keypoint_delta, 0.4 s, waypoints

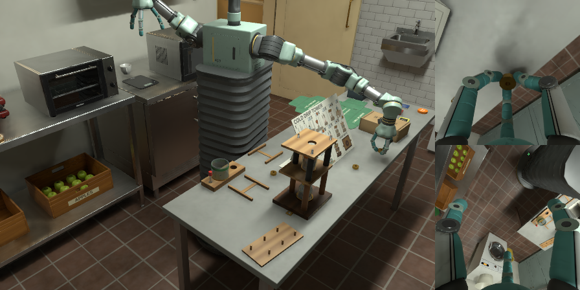R -332 394 1719, 0 100 0, 84 0 -54, 142, tips 0 -82 147, 71 41 147, -71 41 147. L 801 951 1556, 0 100 0, 89 0 46, 22, tips 0 20 145, 17 -9 146, -16 -10 145. Base. Camera 1001, 0 51 86, 100 1 0

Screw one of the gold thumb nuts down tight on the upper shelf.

R500500500 L451454457485500495513500507t500473485i466518474m530520476 B500500500
